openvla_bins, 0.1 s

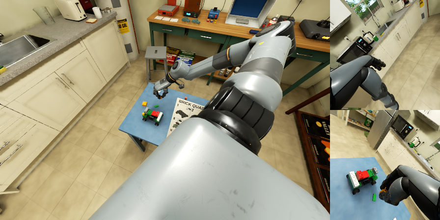R -28 -90 723, -3 53 85, -99 10 -10, 6, tips 17 33 123, 24 55 125, 6 56 125, -14 43 56. L -602 286 179, -1 53 85, 72 59 -36, 96, tips 17 13 122, 29 -106 123, 6 -107 125, -18 -107 121. Base. Head -46 58. Camera 718, 0 -53 -85

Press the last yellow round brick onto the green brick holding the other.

108 134 126 128 128 129 0 128 128 128 128 128 128 128 128 128 128 128 128 128 128 128 128 128 128 255 128 128 128 128 128 128 128 128 128 128 128 128 128 128 128 128 128
